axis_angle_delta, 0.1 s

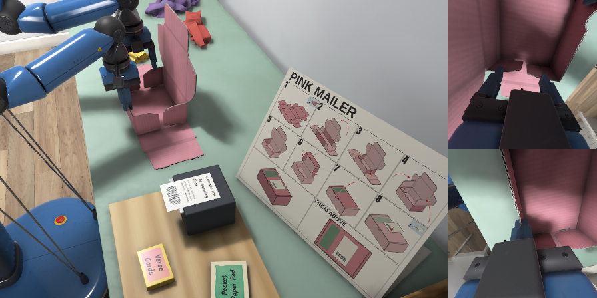R 427 -33 60, 1 1 -100, 100 5 1, 3. L 498 114 82, 3 0 -100, -100 -4 -3, 78. Base. Camera 380 -968 713, 25 69 -68, 94 -35 0

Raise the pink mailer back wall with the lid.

right position: 0.1 -0.1 0.0; rotation: -0.15 0.35 -0.92 1.7; gripper: 1.6
left position: -0.2 0.1 -1.2; rotation: 0.08 1.00 0.02 1.4; gripper: 7.5
base: 0.0 0.0 0.0
